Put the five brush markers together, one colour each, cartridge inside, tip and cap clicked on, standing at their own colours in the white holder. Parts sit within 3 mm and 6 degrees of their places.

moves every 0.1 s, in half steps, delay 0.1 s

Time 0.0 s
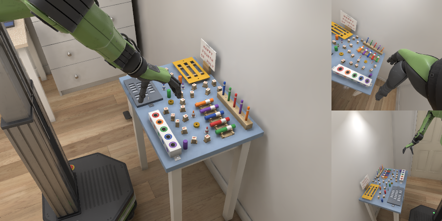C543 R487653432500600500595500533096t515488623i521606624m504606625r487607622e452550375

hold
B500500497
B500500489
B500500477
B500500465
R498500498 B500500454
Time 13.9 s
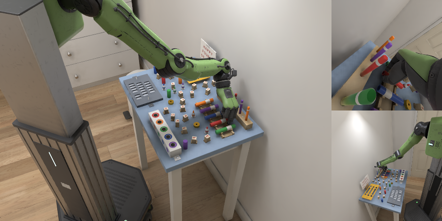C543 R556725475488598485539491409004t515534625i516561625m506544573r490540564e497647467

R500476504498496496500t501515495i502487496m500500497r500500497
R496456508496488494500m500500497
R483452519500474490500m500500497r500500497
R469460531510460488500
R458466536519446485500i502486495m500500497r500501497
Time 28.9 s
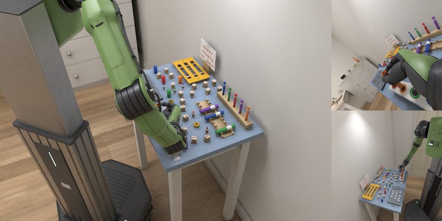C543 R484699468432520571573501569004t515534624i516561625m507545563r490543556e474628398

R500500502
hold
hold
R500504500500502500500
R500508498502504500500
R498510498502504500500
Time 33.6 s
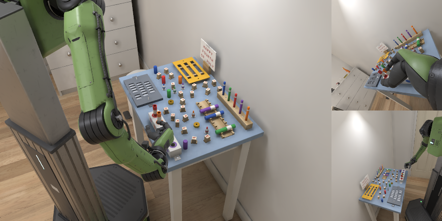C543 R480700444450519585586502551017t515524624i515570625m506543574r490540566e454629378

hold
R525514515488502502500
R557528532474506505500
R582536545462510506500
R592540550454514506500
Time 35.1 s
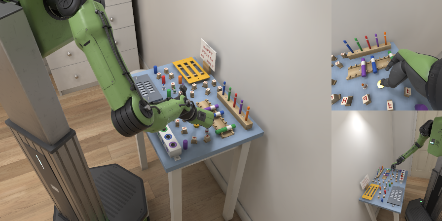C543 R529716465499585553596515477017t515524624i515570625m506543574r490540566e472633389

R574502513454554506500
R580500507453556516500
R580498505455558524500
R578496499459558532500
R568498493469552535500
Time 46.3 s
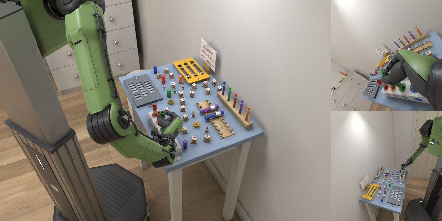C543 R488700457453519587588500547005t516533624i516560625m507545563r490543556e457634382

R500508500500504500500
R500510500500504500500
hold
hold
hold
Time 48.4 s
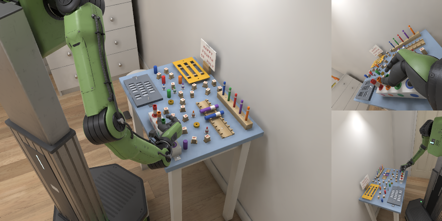C543 R490705458459522588591504541013t516528625i515565626m507545563r490543557e455636384

R574512561455518512500m500500506r500498506
R570520555456528508500m499500505r500499504
R562524545458534504500m500500502
R557524536458538500500m500500502
R555520532458540498500m500500502r500500501
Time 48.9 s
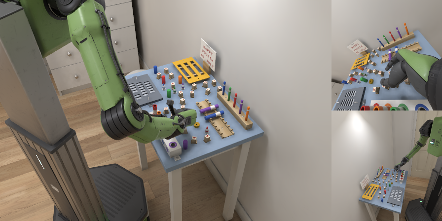C543 R507708471469549582595525521018t515524624i515570626m506545571r490540565e467630383

R555518530460542496500
R553514528460544498500m500500501
R553512526460544500500m500499501
R555510524458544504500
R559508524458544510500m500499501
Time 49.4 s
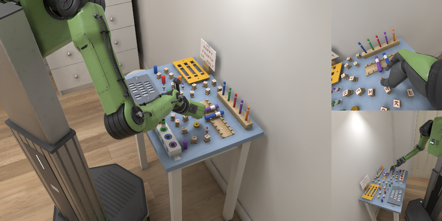C543 R520713478495573568595524481018t515524624i515570626m506544573r490540566e466642394

R565506525453546518500
R571502523453548526500
R573500521455548534500
R571500517456546540500
R566502511464542541500
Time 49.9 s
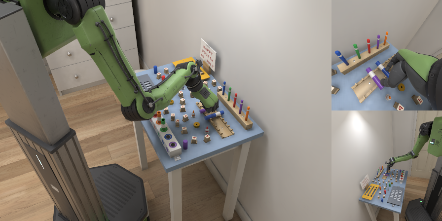C543 R538715484503595531572519434017t515524624i515570626m506543574r490540566e473656427

R556504504472536537500
R544508498483530531500
R536512493489524524500
R522520491495518516500
R508528492500508508500
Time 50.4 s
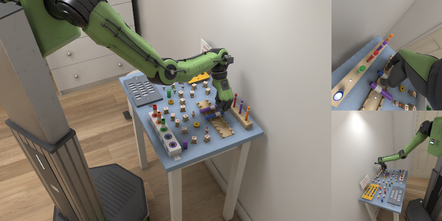C543 R550717486479597512543520412017t515524624i515570626m506543574r490540566e491647459

R500530496502502502500
R498522498502500500500
R500514498
R500506500
hold
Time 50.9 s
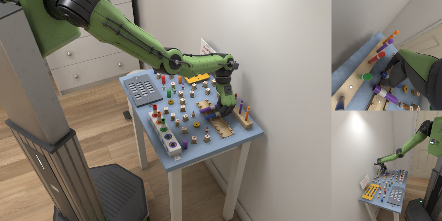C543 R551723485476596513538522410017t515524624i515570626m506543574r490540566e494643465

hold
hold
R500508498500500500500t500505500i500494500
R500514498502500500500
Rt500505500i500493500
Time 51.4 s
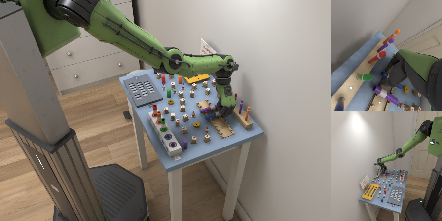C543 R551724485476596513538522410014t515527625i516567626m506543574r490540566e494643465

Rt499505500i500493500
Ri500493500
R498500500t500505500i501493500
Rt501504499i501494498
Rt501509497i502489496m500500498r500501498
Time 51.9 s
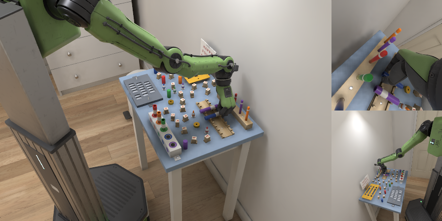C543 R552725485476596514539523411006t515531625i516560627m506543574r490540566e495642466

Rt501514495i502485494m500500497r500500497
R500496500t501515495m500500497r500500497
R500478502498498498500m500500497r500500497
R498460502496496496500t502514496m500500497r500500497
R490454500498490490500m500500497r500500497
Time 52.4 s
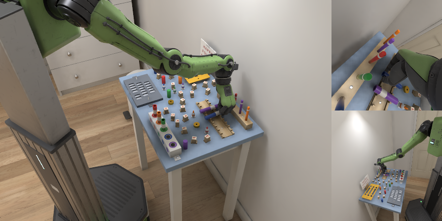C543 R552723485476596513540521411004t515532624i516559626m507544570r490540562e494643465

R482460499503482482500
R472464499507474476500m500500497r500501497
R468462497513468471500
R460464492519462465500
R454466490526458461500m500500497r500501498
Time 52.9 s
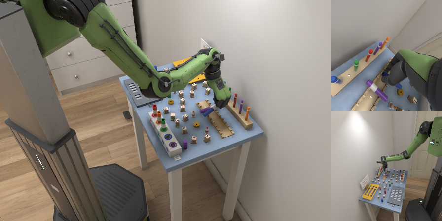C543 R546712484493599516561517422005t515532624i516559626m507544566r490541558e484653446

R447470486532452459500
R445472484540448462500
R443478482543446468500m500501498r500501499
R449482482541448480500
R455486482538450490500
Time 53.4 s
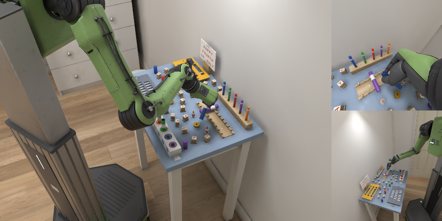C543 R534704481510588547591511460005t515532624i516559626m507545563r490543556e473648407

R461490482536452497500
R463494480534452505500
R465494479530454509500
R465494475529456513500
R463494470529458513500
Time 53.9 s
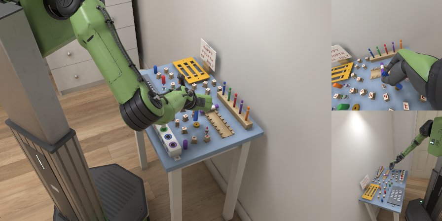C543 R523702476483570569598519505005t515532624i516559626m507545562r490543555e479626387

R459496464532460511500
R456494458536464509500
R450492448540468506500
R442490440542472504500
R435490431542478500500
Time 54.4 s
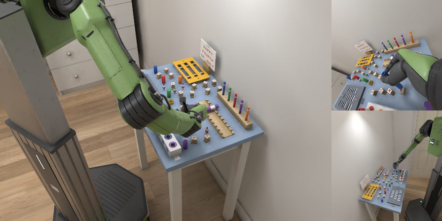C543 R511700465454545576589520542005t515532624i516559626m507545562r490543555e479620383

R429488425544482498500
R427490425538488496500
R431494433532494497500
R452498456520500499500
R477504481
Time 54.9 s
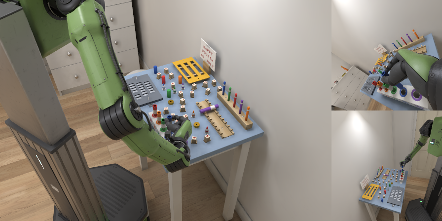C543 R494697447447521582584502554005t515532624i516559626m507545562r490543555e466628381

R496506498502502500500
R500506502500502500500
hold
R500500500500500500500
R500500500
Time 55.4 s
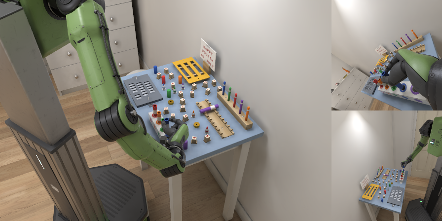C543 R493699446448519583585501553005t515532624i516559626m507545562r490543555e463630382

hold
hold
R502506500502504500500
R502510500504506502500
R500510500504506502500
R500506500
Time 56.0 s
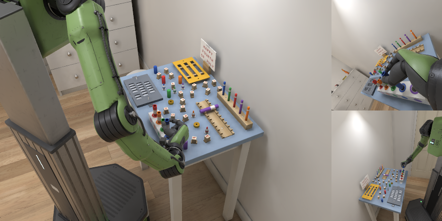C543 R493700446450518585586501551005t515532624i516559626m507545562r490543555e462632382

R500504500500502500500
R500504500
R500508500500504500500
R500510500500504500500
R498508500
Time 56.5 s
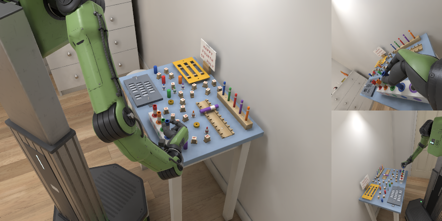C543 R493701446452517586588501548005t515532624i516559626m507545562r490543555e461634383

hold
hold
R500500502500500500500
R500502502500502500500
R498518500500508500500
R498534498500514500500
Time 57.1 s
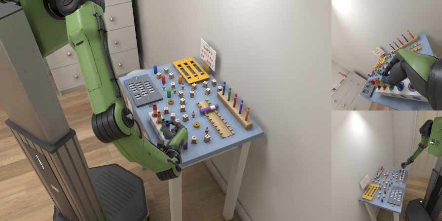C543 R493702446454517587588501547005t515532624i516559626m507545562r490543555e460635384

R498538498500516500500
R498530500500512500500
R498518500
R500508500498502500500
R500502500
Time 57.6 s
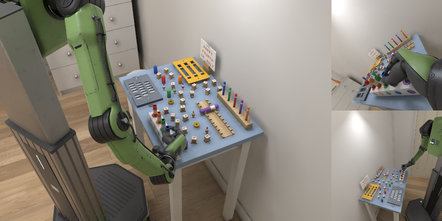C543 R493709446463517591593501538005t515532624i516559626m507545562r490543555e456641388

hold
Rt501511497i502490497
R500498500t500504499i500496499
Rt500499500i500501500
R500496500500498500500t500498500i500502500
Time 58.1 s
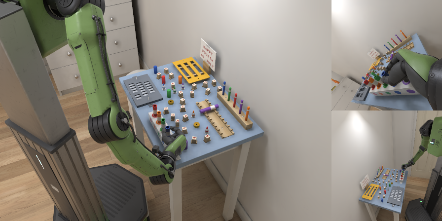C543 R493710446463518591593501538006t515531624i516559626m507545562r490543555e456641388

R500490502498496502500t500497500i500503500
R508474506494490504500t500496500i499504500
R517462517488484508500t500493500i499508500m500499505r500498505
R538474542475490513500t500496500m500499504r500499505
R555496564467504515500m500499508r500499505
